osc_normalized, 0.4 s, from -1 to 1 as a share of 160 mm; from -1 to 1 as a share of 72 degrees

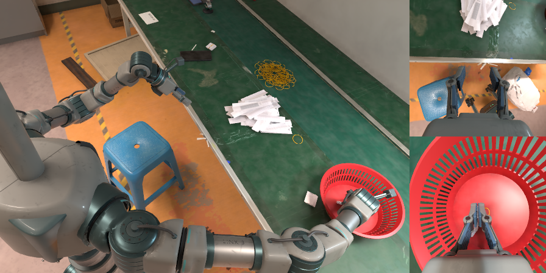R 629 -661 38, 57 -11 -82, -57 -77 -29, 1. L 568 34 188, 45 -43 -78, -52 -84 16, 52. Base. Camera -46 -440 958, 52 32 -79, 56 -83 4

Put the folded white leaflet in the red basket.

[0.003, -0.001, -0.003, 0.000, 0.000, 0.000, 0.20, 0.000, 0.000, 0.000, 0.000, 0.000, 0.000, -0.09, 0.000, 0.000, 0.000]
